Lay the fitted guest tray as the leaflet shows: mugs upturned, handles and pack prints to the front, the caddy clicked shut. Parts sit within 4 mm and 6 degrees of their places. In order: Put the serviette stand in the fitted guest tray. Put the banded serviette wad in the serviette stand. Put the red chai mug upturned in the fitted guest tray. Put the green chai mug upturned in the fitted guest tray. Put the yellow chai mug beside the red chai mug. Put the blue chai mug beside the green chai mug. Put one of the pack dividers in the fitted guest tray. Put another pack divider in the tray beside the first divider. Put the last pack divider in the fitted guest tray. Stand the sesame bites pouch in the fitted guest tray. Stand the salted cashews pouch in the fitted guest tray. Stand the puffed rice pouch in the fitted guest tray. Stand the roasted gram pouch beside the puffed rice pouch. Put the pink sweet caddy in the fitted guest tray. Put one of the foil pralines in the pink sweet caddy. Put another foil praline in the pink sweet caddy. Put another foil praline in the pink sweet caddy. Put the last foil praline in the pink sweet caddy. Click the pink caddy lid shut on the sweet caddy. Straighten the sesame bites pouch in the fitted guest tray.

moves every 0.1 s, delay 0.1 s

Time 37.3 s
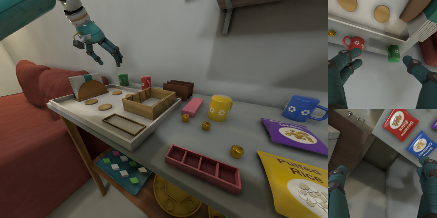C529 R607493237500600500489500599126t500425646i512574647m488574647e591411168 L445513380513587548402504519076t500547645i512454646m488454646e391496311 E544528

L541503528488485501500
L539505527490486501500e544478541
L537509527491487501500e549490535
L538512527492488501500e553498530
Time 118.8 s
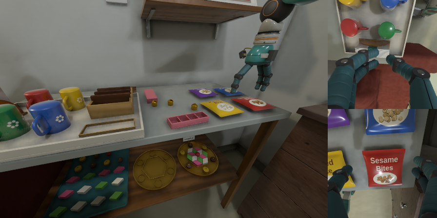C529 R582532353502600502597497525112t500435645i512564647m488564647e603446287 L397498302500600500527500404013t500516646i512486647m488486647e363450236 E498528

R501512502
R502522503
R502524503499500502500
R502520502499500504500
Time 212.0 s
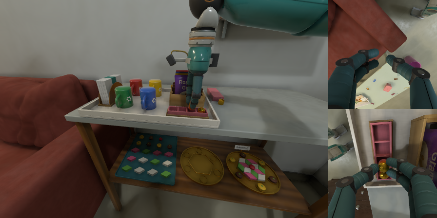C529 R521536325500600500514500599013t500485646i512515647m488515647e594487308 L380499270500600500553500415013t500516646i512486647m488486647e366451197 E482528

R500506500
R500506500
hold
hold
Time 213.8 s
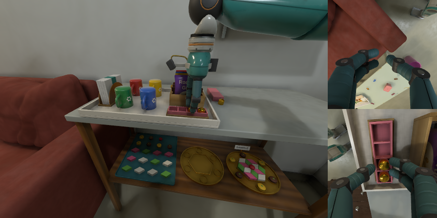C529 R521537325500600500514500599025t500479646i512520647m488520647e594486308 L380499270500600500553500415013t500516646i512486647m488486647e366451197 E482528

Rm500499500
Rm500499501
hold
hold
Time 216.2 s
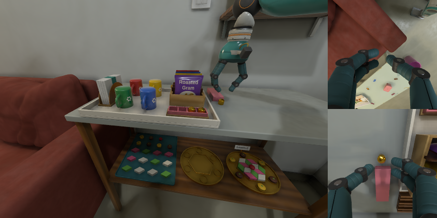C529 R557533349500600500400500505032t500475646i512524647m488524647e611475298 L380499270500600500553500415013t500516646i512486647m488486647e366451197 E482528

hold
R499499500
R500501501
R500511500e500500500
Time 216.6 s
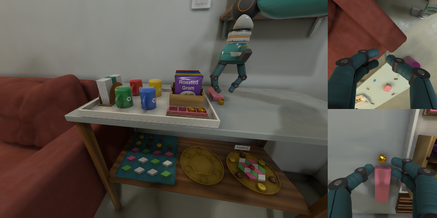C529 R556533350500600500400500505032t500475646i512524647m488524647e611475298 L380499270500600500553500415013t500516646i512486647m488486647e366451197 E482528

R500521499
R500524500
R500522500
R501512500
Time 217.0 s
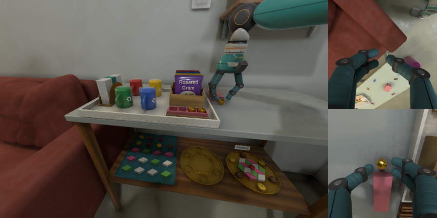C529 R557542350500600500400500505032t500475646i512524647m488524647e611478298 L380499270500600500553500415013t500516646i512486647m488486647e366451197 E482528

hold
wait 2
R500500500
Rt500505500i500494500m500494500
hold
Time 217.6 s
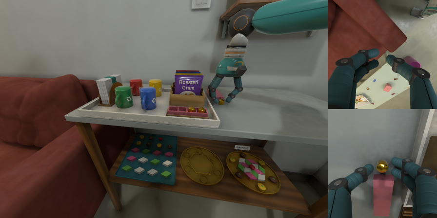C529 R557543349500600500400500505030t500476646i512523647m488523647e611478298 L380499270500600500553500415013t500516646i512486647m488486647e366451197 E482528

Rt500505500m500494500
Rt500505500i500494500m500494500
Rt500505500i500494500m500494500
Rt500505500i500494500m500494500
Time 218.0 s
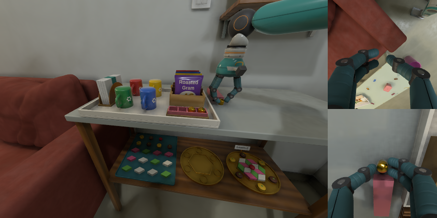C529 R557543349500600500400500505016t500482646i512516647m488516647e611478298 L380499270500600500553500415013t500516646i512486647m488486647e366451197 E482528

Rt500503500i500494500m500497500
Rt500500499i500494499m500499499
Rt500504498i500498498m500496498
Rt500507498i500498498m500494498
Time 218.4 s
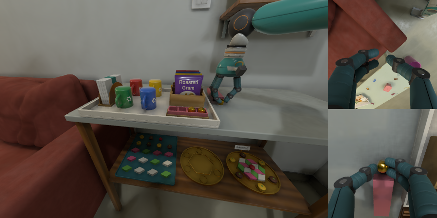C529 R557543349500600500400500505014t500482646i512512647m488514647e611478298 L380499270500600500553500415013t500516646i512486647m488486647e366451197 E482528

R499493499501498500500t500506498i500499499m500496499
R498481497502495501500
R494472492503489501500
R486471484504480501500i500497499
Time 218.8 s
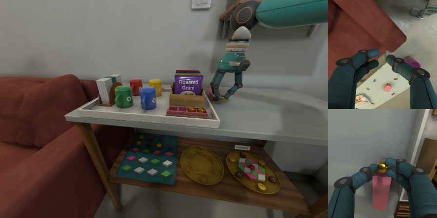C529 R555536348499600503400499496013t500484645i512513647m488514647e613475297 L380499270500600500553500415013t500516646i512486647m488486647e366451197 E482528

R479474480505474500500
R474479481504472500500
R472485484503472499500
R470489485503472498500m500495498
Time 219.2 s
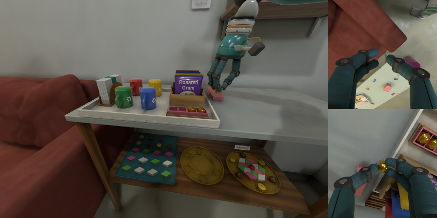C529 R545526340497600508410501457013t500484645i512513647m488514647e612472298 L380499270500600500553500415013t500516646i512486647m488486647e366451197 E482528

R469493485502472498500
R468496485501472497500
R468500485500473497500
R468502486499472497500
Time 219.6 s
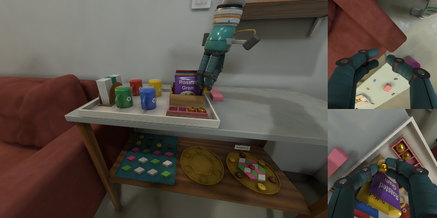C529 R531524333497600509436505423013t500484645i512513647m488514647e603475304 L380499270500600500553500415013t500516646i512486647m488486647e366451197 E482528

R468506487498472497500t500505498i500496499
R467510490497472498500m500495498
R471516491496474498500t500506498
R479522492495478497500
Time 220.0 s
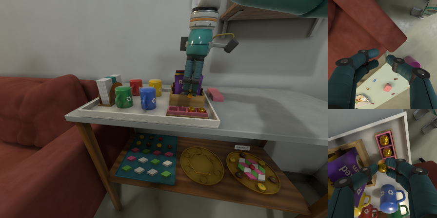C529 R517529328498600504473503404013t500484645i512513647m488514647e591481310 L380499270500600500553500415013t500516646i512486647m488486647e366451197 E482528

R488519495495485498500
R496510498
R500503499500499500500
hold
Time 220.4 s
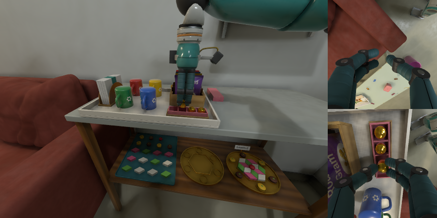C529 R514534327500600500487500401013t500484645i512513647m488514647e587484311 L380499270500600500553500415013t500516646i512486647m488486647e366451197 E482528

R500499500500500500500
R500501501
R501505501
R501508501
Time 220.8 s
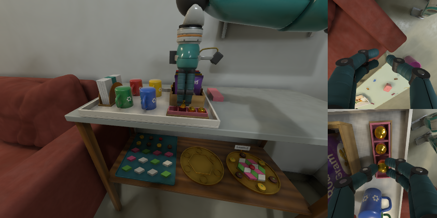C529 R514535327500600500487500401013t500484645i512513647m488514647e587484311 L380499270500600500553500415013t500516646i512486647m488486647e366451197 E482528

R500507500
R500507500
R500507500
R500505500
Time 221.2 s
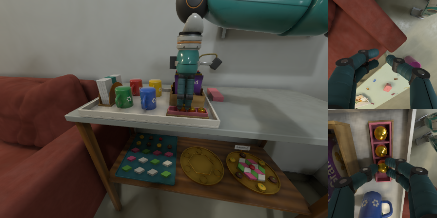C529 R514538327500600500487500401013t500484645i512513647m488514647e587486311 L380499270500600500553500415013t500516646i512486647m488486647e366451197 E482528

hold
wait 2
Rt500503499i500498499m500497499
Rt500499500i500499500m500499500
Rt500498500i500502500m500502500
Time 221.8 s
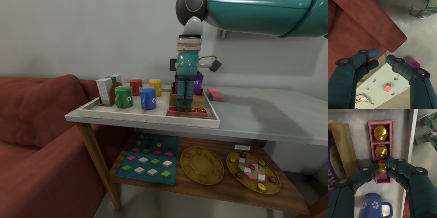C529 R514539327500600500487500401013t500483645i512513647m488514647e587486311 L380499270500600500553500415013t500516646i512486647m488486647e366451197 E482528

Rt500497500i500503500m500503500
Rt500497500i500505500m500504500
Rt500497500m500504500
Rt500499500i500505500m500504500
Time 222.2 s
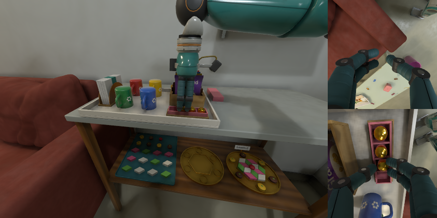C529 R514539327500600500487500401020t500480646i512516647m488517647e587486311 L380499270500600500553500415013t500516646i512486647m488486647e366451197 E482528

Rm500504500
R500491500m500502500
R500474500
R500459496
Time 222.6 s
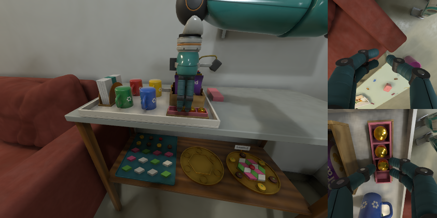C529 R514536327500600500486500401024t500479646i512520647m488521647e587483311 L380499270500600500553500415013t500516646i512486647m488486647e366451197 E482528

R499452488e498473505
R497462481m500499500e499470505
R496481477e499479503
R497496480
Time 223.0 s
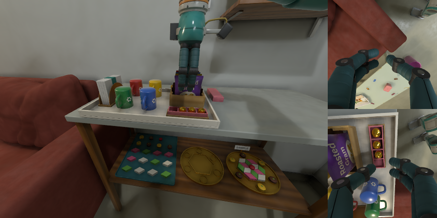C529 R513519321500600500486500401024t500479646i512520647m488520647e587473313 L380499270500600500553500415013t500516646i512486647m488486647e366451197 E482528

hold
R500501498
hold
hold
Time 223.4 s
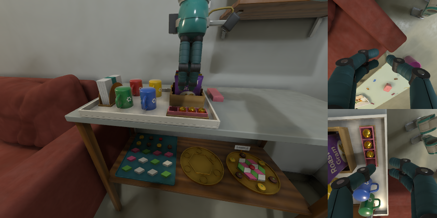C529 R513518317500600500486500401024t500479646i512520647m488520647e587473313 L380499270500600500553500415013t500516646i512486647m488486647e366451197 E482528

B504502500
B515506500
B530511500
B542516499
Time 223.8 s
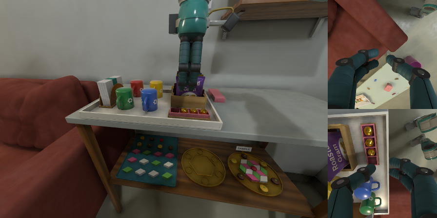C529 R513518317500600500486500401024t500479646i512520647m488520647e586473314 L380498270500600501553501415013t500516646i512486647m488486647e365451198 E482528

B548518499
B546518500
B538515500
B525509500
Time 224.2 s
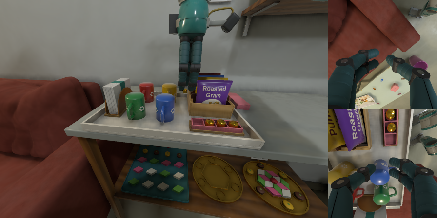C529 R513518317500600499486499401024t500479646i512520647m488520647e587473313 L380499270500600500553500415013t500516646i512486647m488486647e366451197 E482528

hold
hold
hold
hold
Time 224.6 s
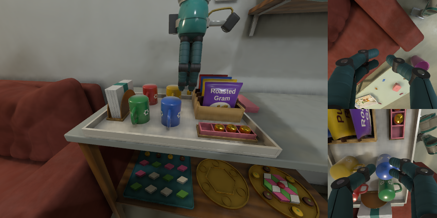C529 R513518317500600500486500401024t500479646i512520647m488520647e586473314 L380499270500600500553500415013t500516646i512486647m488486647e365451198 E482528

hold
hold
hold
hold
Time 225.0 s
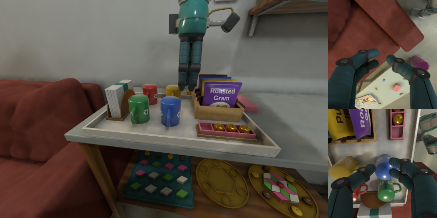C529 R513518317500600500486500401024t500479646i512520647m488520647e587473313 L380499270500600500553500415013t500516646i512486647m488486647e366451197 E482528

hold
R500499501501501500500t500499500m500501500
R500493506504507500500t500496500i500504500m500504500
R501488512508513499500
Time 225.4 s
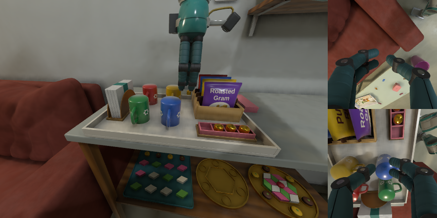C529 R513517318500600502482502402026t500478646i512521647m488521647e587472313 L380499270500600500553500415013t500516646i512486647m488486647e366451197 E482528

R503489520509518500500
R505494527507521501500
R506498529506523501500
R505502527506523502500
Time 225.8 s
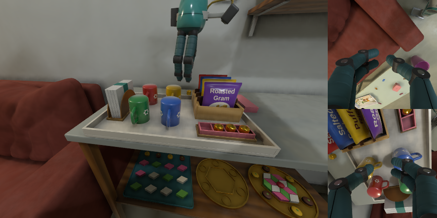C529 R515514329503599513453513412032t500475646i512524647m488524647e587470313 L380499270500600500553500415013t500516646i512486647m488486647e366451197 E482528

R504504525506523502500
R505504524505522502500
R504504522504520502500
R504504518504516502500
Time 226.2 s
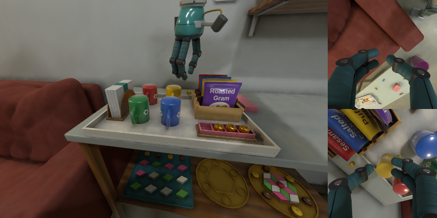C529 R517516340505598519427517434032t500475646i512524647m488524647e587471313 L380499270500600500553500415013t500516646i512486647m488486647e366451197 E482528

R502502510502509502500
R501500503501503501500
hold
hold
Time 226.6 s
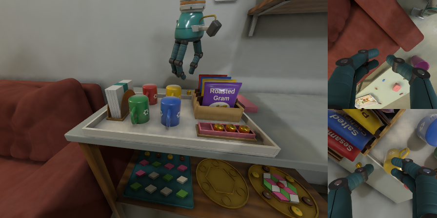C529 R517516342505598521421517440032t500475646i512524647m488524647e587471313 L380499270500600500553500415013t500516646i512486647m488486647e366451197 E482528

hold
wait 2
Re498511500
Re495520500
Re494522499
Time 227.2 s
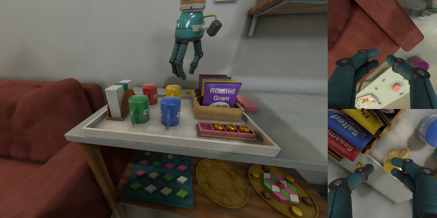C529 R517516342505598521422517440032t500475646i512524647m488524647e586476313 L380499270500600500553500415013t500516646i512486647m488486647e366451197 E482528

hold
hold
hold
hold
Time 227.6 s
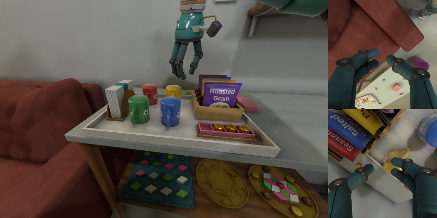C529 R517516342505598521422517440032t500475646i512524647m488524647e585479313 L380499270500600500553500415013t500516646i512486647m488486647e366451197 E482528

R502502510501509502500e501495501
R505504520502518503500e503488501
R507506525503523504500e502487501
R506507526503524505500e500495500
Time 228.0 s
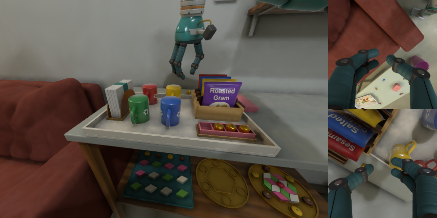C529 R519518349506597522410515460032t500475646i512524647m488524647e586475313 L380499270500600500553500415013t500516646i512486647m488486647e366451197 E482528

R506512526503525505500
R506515526503525504500
R507520526502525504500
R508522528500524505500
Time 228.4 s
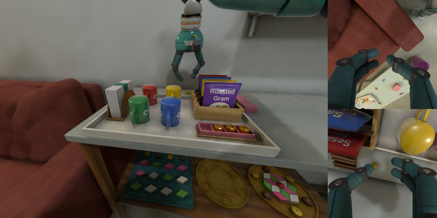C529 R522524361508597523400509497032t500475646i512524647m488524647e584478314 L380499270500600500553500415013t500516646i512486647m488486647e366451197 E482528

R511521532495522506500
R514516535490520507500
R514511533487516507500
R512507526487511507500
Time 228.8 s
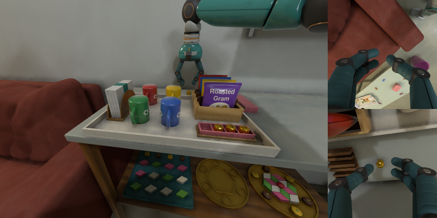C529 R527532375504600507404502526032t500475646i512524647m488524647e576481315 L380499270500600500553500415013t500516646i512486647m488486647e366451197 E482528

R508503514492505504500
hold
hold
R501500500501500500500
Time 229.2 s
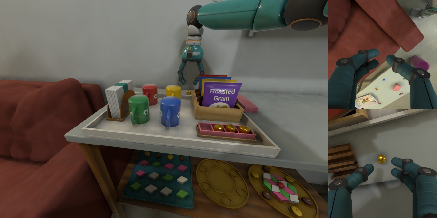C529 R529532378500600500405500530032t500475646i512524647m488524647e572480316 L380499270500600500553500415013t500516646i512486647m488486647e366451197 E482528

hold
R500502500
R500511500
R501521500
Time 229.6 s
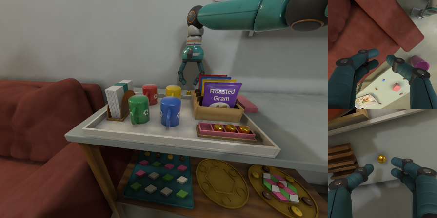C529 R529534378500600501405500530032t500475646i512524647m488524647e572481316 L380499270500600500553500415013t500516646i512486647m488486647e366451197 E482528

R502525500
R501522500
R500512500
hold
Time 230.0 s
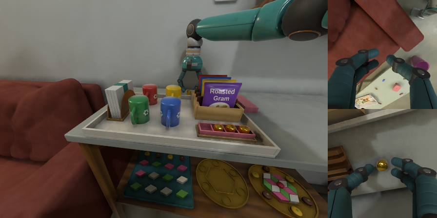C529 R530543378500600500405500530032t500475646i512524647m488524647e571485315 L380499270500600500553500415013t500516646i512486647m488486647e366451197 E482528

R500500500
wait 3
Rt500505500i500495500m500494500
hold
Rt500505500i500495500
